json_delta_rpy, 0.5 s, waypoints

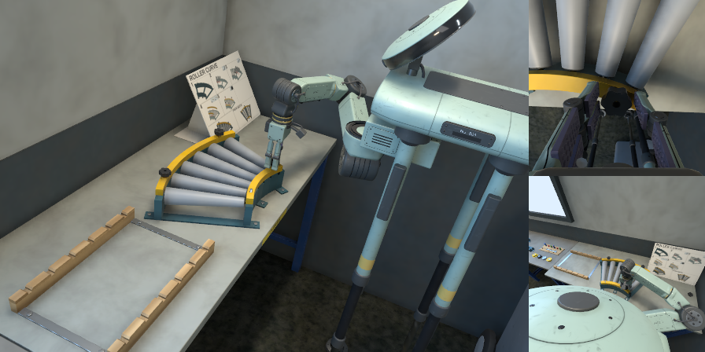R 494 10 904, 0 0 -100, 5 -100 0, 44. Base. Camera 73 1287 1668, 28 -80 -53, -90 -41 14

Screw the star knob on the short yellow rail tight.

{"arm": {"position": {"x": -0.2, "y": 0.1, "z": 0.2}, "rotation": {"roll": 0.1, "pitch": -0.1, "yaw": 26.3}, "grip": 0.19}, "base": {"forward": 0.1, "left": 0.2, "turn_left": 0.0}}
